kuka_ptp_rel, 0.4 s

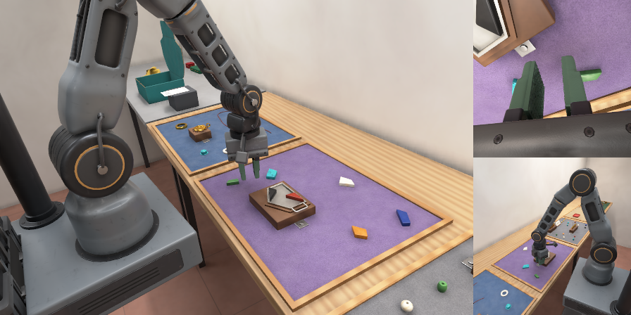R joints -4 19 132 -1 29 123, 389 23 64, 0 -1 -100, -88 48 0, 22. Torso joints 532. Base. Camera 21 -557 477, 44 76 -47, 83 -55 -11

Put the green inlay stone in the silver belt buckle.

PTP_REL {A1 -9.44, A2 3.50, A3 0.30, A4 0.15, A5 -3.74, A6 3.58}
GRIP(45.0)
